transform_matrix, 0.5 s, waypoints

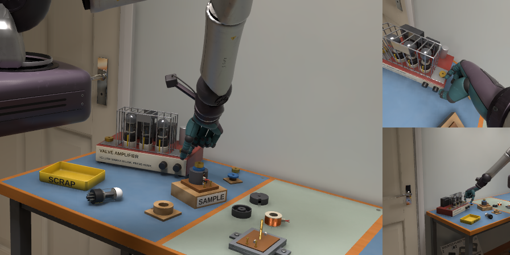R 594 83 68, -13 32 -94, 92 38 0, 20, tips 15 23 124, 15 72 125, 6 43 74, -10 41 66, -22 39 60. Camera -397 -735 473, 75 61 -26, 65 -76 7
matrix: -0.359 0.924 -0.133 0.594 0.867 0.383 0.318 0.083 0.345 -0.002 -0.939 0.068; gripper: 0.020; thumb: 0.015 0.023 0.124; index: 0.015 0.072 0.125; middle: 0.006 0.043 0.074; ring: -0.010 0.041 0.066; little: -0.022 0.039 0.060

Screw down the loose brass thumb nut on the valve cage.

matrix: -0.361 0.923 -0.136 0.589 0.866 0.386 0.318 0.113 0.346 -0.003 -0.938 0.068; gripper: 0.017; index: 0.015 0.068 0.125; middle: 0.006 0.044 0.073; little: -0.021 0.039 0.059
